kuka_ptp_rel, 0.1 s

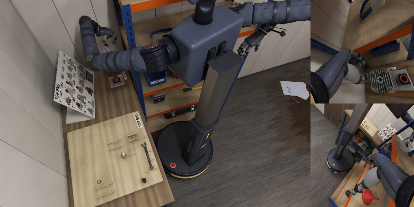R joints 72 143 -117 116 124 -70 -132, 18 -466 243, 0 0 -100, 13 99 0, 96, tips 15 -12 123, 21 106 124, 4 106 125, -13 107 122, -28 104 102. L joints 63 36 -55 64 96 -82 -69, 608 213 281, 0 1 -100, -2 100 1, 30, tips 15 -24 124, 24 -69 125, 7 -70 125, -10 -40 66, -21 -39 59. Torso joints 930. Base. Camera -430 560 1135, 47 -30 -83, -59 -81 -4

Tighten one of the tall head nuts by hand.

R: PTP_REL {A1 -0.03, A2 0.09, A3 0.01, A4 0.08, A5 -0.02, A6 0.01, A7 -0.02}
L: PTP_REL {A1 -1.13, A2 3.72, A3 -0.97, A4 5.84, A5 -0.01, A6 3.52, A7 5.62}
L: GRIP(29.2)
